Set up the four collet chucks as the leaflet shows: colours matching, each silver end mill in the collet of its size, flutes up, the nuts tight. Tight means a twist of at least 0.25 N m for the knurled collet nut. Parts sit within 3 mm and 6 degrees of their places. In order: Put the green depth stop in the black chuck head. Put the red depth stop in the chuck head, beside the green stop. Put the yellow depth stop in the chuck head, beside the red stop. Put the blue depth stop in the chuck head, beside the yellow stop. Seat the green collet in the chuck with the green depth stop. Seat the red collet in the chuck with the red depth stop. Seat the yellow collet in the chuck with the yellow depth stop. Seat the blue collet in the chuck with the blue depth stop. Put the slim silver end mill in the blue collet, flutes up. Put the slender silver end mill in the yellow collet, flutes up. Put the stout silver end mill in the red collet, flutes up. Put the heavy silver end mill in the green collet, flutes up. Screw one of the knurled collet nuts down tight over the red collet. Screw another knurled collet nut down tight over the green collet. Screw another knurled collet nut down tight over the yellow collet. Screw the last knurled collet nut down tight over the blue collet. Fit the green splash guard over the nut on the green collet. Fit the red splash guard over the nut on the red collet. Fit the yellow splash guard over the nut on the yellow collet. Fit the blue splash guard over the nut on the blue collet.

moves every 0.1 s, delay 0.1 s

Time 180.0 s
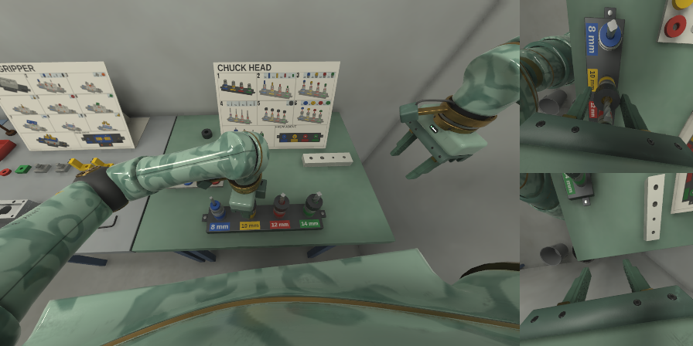C557 R587583311500600499489501599058e637535260 L494610298500600500506500600051e424575292

L500500499500448500500
L500499500501448500500e496487506
L500499500501449499500
L500499499500449499500
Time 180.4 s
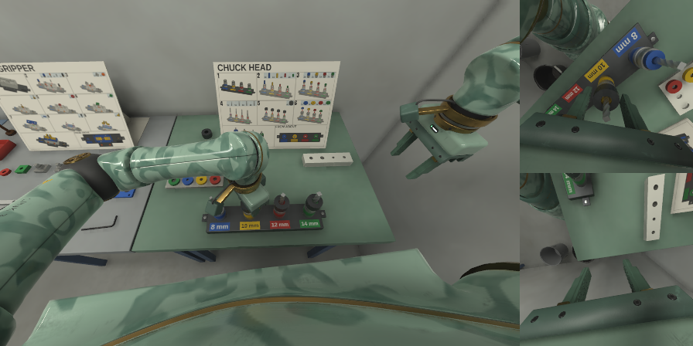C557 R587583311500600499489501599058e637535260 L494610298500600500434500575051e423569295

L500500499500447500500
L500499500500447500500e499486505
L500499500500448500500
L499499500500448500500
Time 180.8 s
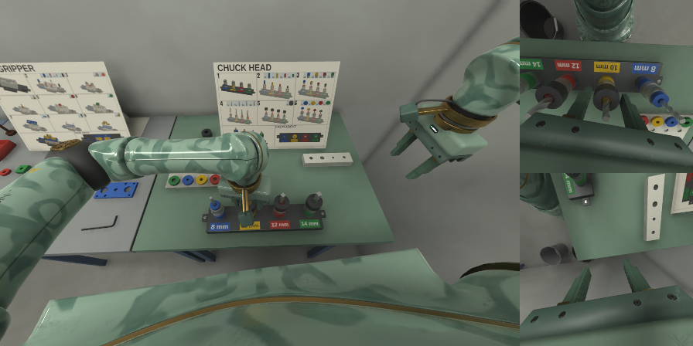C557 R587583311500600499489501599058e637535260 L494610298500600500400500506051e421563297

L500500500500448499500e499488504
L500499500500448499500
L500499499499448500500
L500499499499448500500e500487504
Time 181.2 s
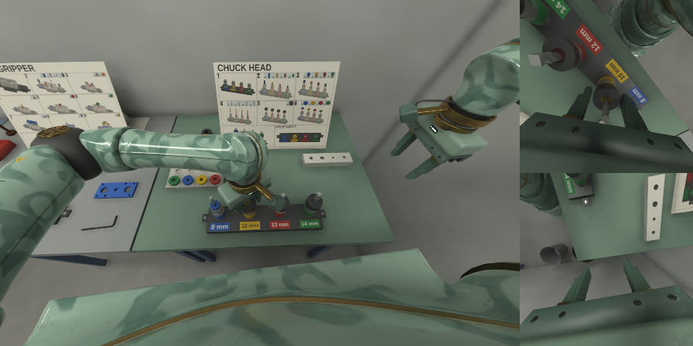C557 R587583311500600499489501599058e637535260 L494610298501600501425501434051e421557299

L500500500500448500500
L500500500500447500500
L500499500500447500500e500488503
L500499499500448500500
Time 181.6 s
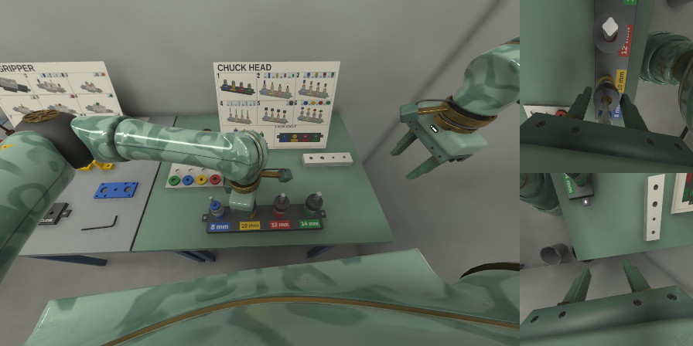C557 R587583311500600499489501599058e637535260 L494610298500600500494500400051e421550301

L500499499500448499500
L500499500500451499500
L500500500499469500500
L500501500
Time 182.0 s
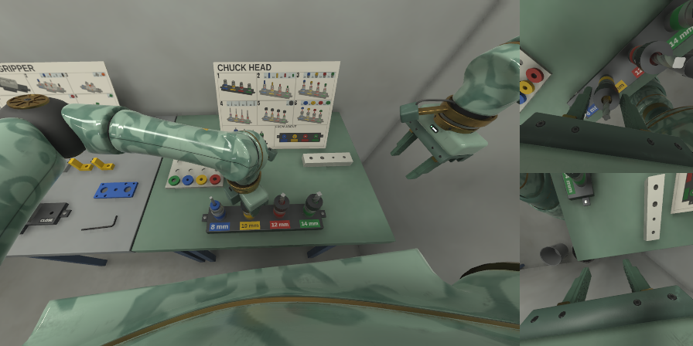C557 R587583311500600499489501599058e637535260 L494610298501600501562500421051e422544302

L500501500500499500500
hold
hold
L499499499500500500480
hold
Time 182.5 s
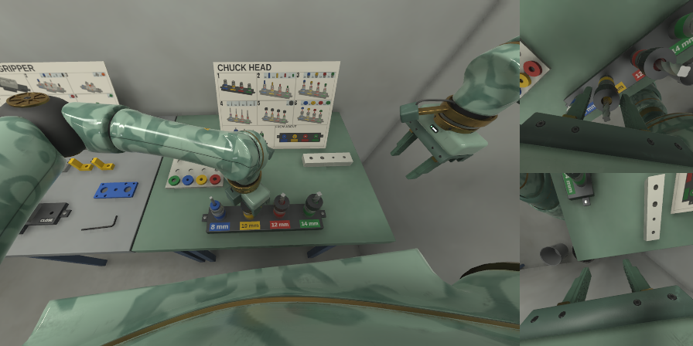C557 R587583311500600499489501599058e637535260 L494610298500600500565500424051e422544302

hold
hold
L500500500500504500500
L500500500500522500500e499509498
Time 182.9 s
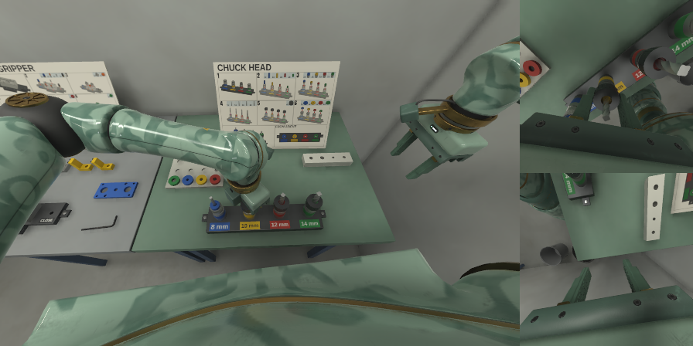C557 R587583311500600499489501599058e637535260 L494610298501600500565500424040e422544302

L500500500500541500500
L500500500500551500500
L500500500500552500500e499514497
L500500500500553500500
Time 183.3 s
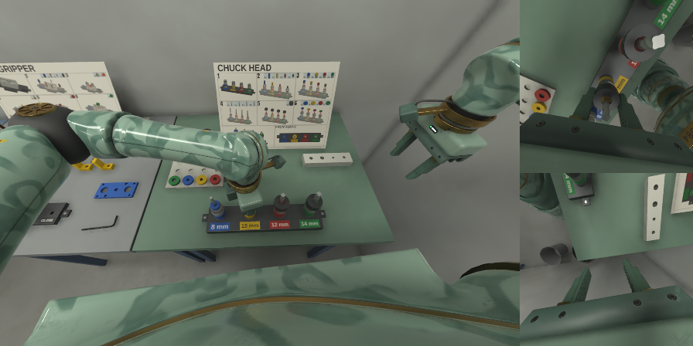C557 R587584311500600499489501599058e637535260 L494610298500600500519500402040e421548301

L500500500501553500500
L500500499501552500500e499514497
L500500499500552500500
L500500499500552500500
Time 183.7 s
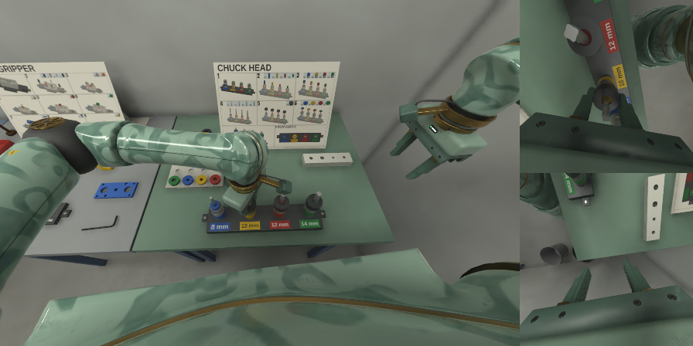C557 R587583311500600499489501599058e637535260 L494610298500600500444500417040e421554300

L500500499500553500500e500515495
L500500499500552500500
L500500499500553500500
L499500499500552500500e501515494
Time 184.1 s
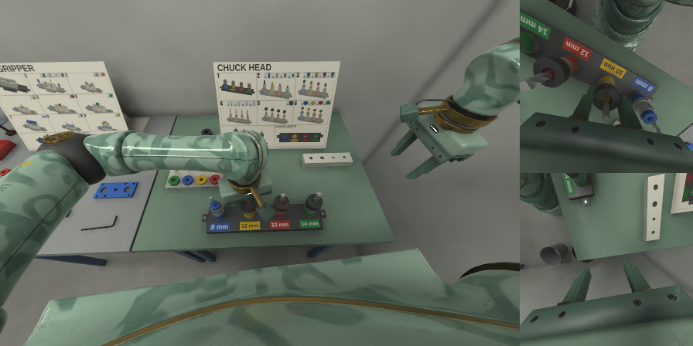C557 R587583311500600499489501599058e637535260 L494610298500600500402500481040e421560298

L499500499500553500500
L499500499500553500500
L499500499500552500500e502515494
L499499499500552500500
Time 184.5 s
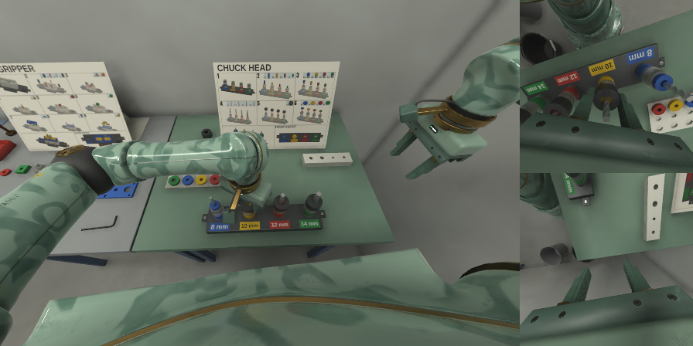C557 R587584311500600499489501599058e637535260 L494610298500600500418500557040e422566296

L499499499500552500500
L499499499500552500500e504516492
L499499499500553500500
L499499499500552500500
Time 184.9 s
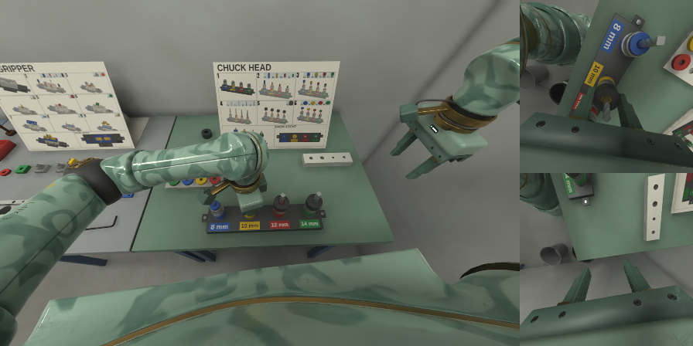C557 R587583311500600499489501599058e637535260 L494610298500600500481500598040e423572293

L499499499500552500500e505515492
L499499499500552500500
L499499499500548500500
L499499499500530500500
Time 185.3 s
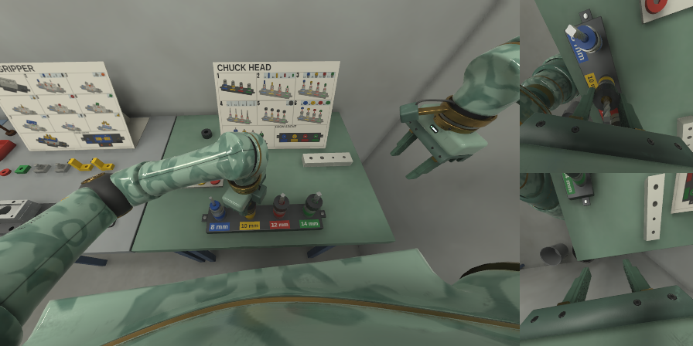C557 R587583311500600499489501599058e637535260 L494610298500600500556499583040e425579289

L499499499500511500500
L499499499500502500500
hold
L499499499500500500511
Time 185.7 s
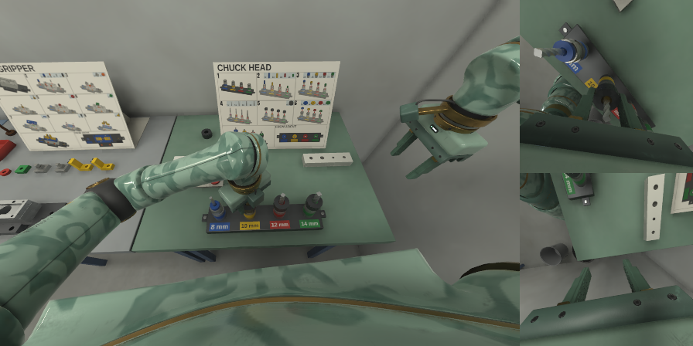C557 R587583311500600499489501599058e637535260 L494610298501600500577499564040e426580288

hold
hold
hold
L500500500500496500500
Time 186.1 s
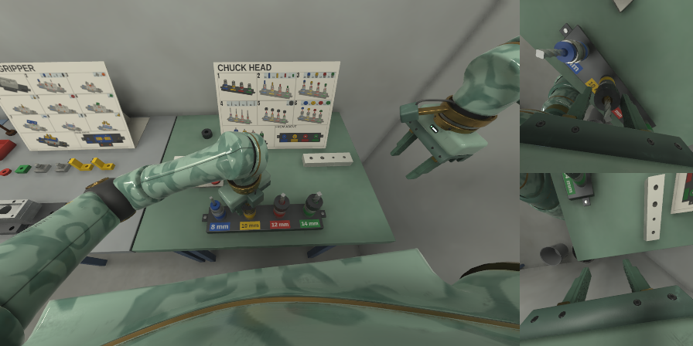C557 R587583311500600499489501599058e637535260 L494610298501600500577499564051e426580288

L500500500500478500500e499496503
L500500499500458500500
L500499499500449500500
L500499500500448500500e495486507
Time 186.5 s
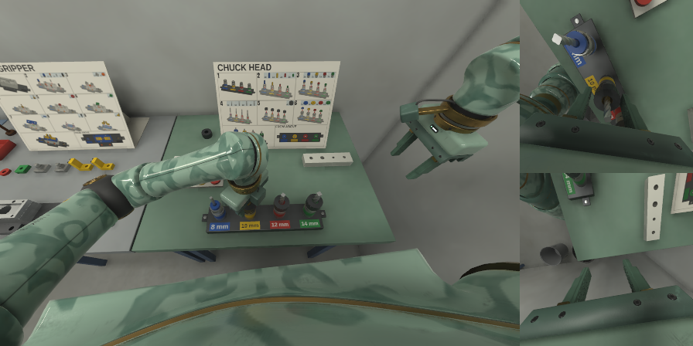C557 R587583311500600499489501599058e637535260 L494610298500600500553500585051e425578290

L500499500500448499500
L500500500500447499500
L500500500500447500500e496486507
L500499500500448500500
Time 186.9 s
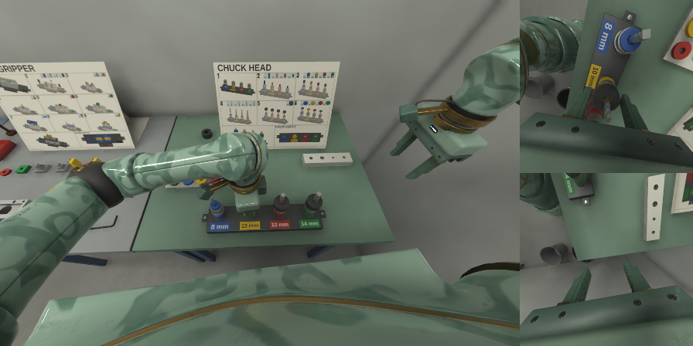C557 R587583311500600499489501599058e637535260 L494610298501600500477500597051e423572293

L500499500500448500500
L500499500500448500500e497487506
L500499499500448500500
L500500499500448500500
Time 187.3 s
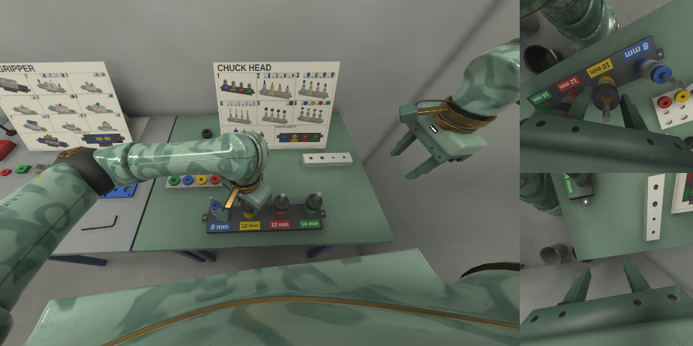C557 R587583311500600499489501599058e637535260 L494610298500600500415500553051e422565296

L500499500500448499500e498487504
L499499500500448499500
L499499500500448500500
L500499500500448500500e500487505
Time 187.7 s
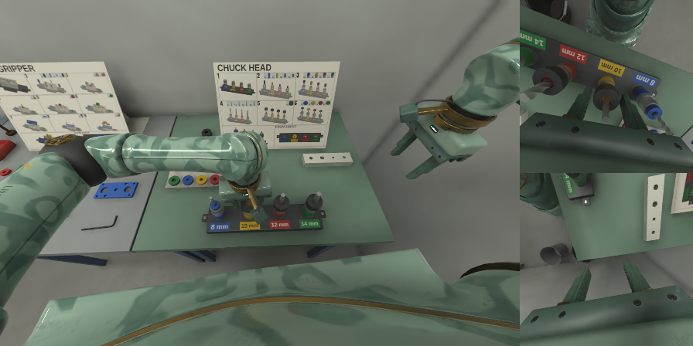C557 R587583311500600499489501599058e637535260 L494610298501600500403501477051e421559298

L500499500500447500500
L500500499499447500500
L500499499499448500500e501488503
L500499500500448500500
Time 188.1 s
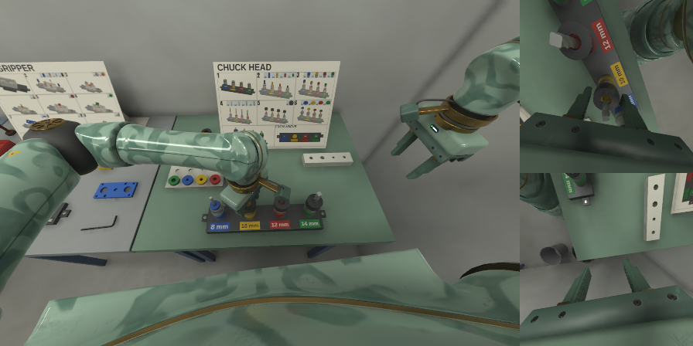C557 R587583311500600499489501599058e637535260 L494610298501600500448500415051e421553300

L500500500500449500500
L500500499500447500500
L500499500500447500500e501489502
L500499500500452499500
